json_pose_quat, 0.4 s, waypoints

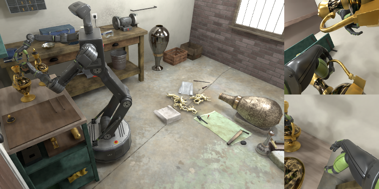R 644 -279 1019, 2 34 -94, 89 42 17, 65, tips 15 7 124, 24 86 125, 6 87 125, -10 40 67, -21 39 60. L 613 -62 1052, 100 -4 2, 4 61 -79, 0, tips 16 -39 106, 18 -57 109, 7 -45 63, -10 -43 55, -22 -42 51. Base. Camera -20 1547 1785, -19 -79 -58, -97 24 0
{"right": {"position": [0.644, -0.279, 1.019], "rotation": [0.080, -0.516, -0.839, -0.151], "gripper": 0.065, "thumb": [0.015, 0.007, 0.124], "index": [0.024, 0.086, 0.125], "middle": [0.006, 0.087, 0.125], "ring": [-0.010, 0.040, 0.067], "little": [-0.021, 0.039, 0.060]}, "left": {"position": [0.613, -0.062, 1.052], "rotation": [0.637, -0.295, 0.633, -0.325], "gripper": 0.000, "thumb": [0.016, -0.039, 0.106], "index": [0.018, -0.057, 0.109], "middle": [0.007, -0.045, 0.063], "ring": [-0.010, -0.043, 0.055], "little": [-0.022, -0.042, 0.051]}, "base": [0.000, 0.000, 0.000]}

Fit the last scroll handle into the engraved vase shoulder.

{"right": {"position": [0.645, -0.279, 1.018], "rotation": [0.081, -0.516, -0.839, -0.151], "little": [-0.021, 0.039, 0.059]}, "left": {"position": [0.612, -0.062, 1.029], "rotation": [0.634, -0.292, 0.641, -0.318], "thumb": [0.021, -0.057, 0.090], "index": [0.025, -0.032, 0.090], "middle": [0.007, -0.044, 0.063], "ring": [-0.011, -0.043, 0.055], "little": [-0.022, -0.042, 0.050]}}
